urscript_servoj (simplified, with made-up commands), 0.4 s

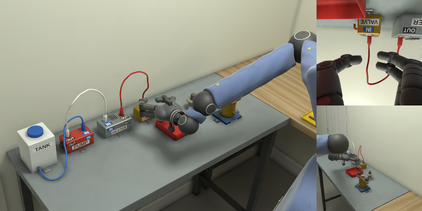R joints 102 48 -121 123 -25 -82 47, 880 -269 123, 95 -22 -21, 23 97 0, 35, tips 0 -30 158, 15 29 160, -15 28 160. Torso joints 605. Base. Camera -104 751 1072, 56 -61 -56, -70 -71 6
servoj([1.7720, 0.8428, -2.1154, 2.1414, -0.4304, -1.4240, 0.8159])
rq_move(196)
set_thumb([0.000, -0.030, 0.158])
set_index([0.015, 0.029, 0.160])
set_middle([-0.015, 0.028, 0.160])
set_torso([0.605])
set_base([0.000, 0.000, 0.0000])

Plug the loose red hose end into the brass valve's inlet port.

servoj([1.9709, 0.8950, -2.2944, 2.2010, -0.3132, -1.1877, 0.8129])
rq_move(195)
set_thumb([0.000, -0.029, 0.159])
set_index([0.015, 0.028, 0.160])
set_middle([-0.015, 0.029, 0.160])
set_base([0.000, 0.000, -0.0005])
